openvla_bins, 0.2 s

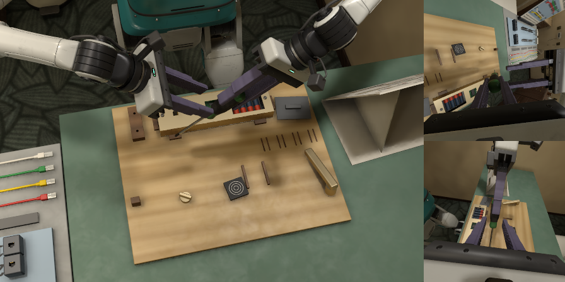R -19 -83 1014, 67 19 71, 21 88 -44, 46. L 38 -84 1034, -71 45 54, -67 -19 -72, 29. Base. Camera 1904, 3 -45 -89

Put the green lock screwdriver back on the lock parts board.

129 128 129 128 128 128 91 128 128 128 128 128 128 37 128 128 128
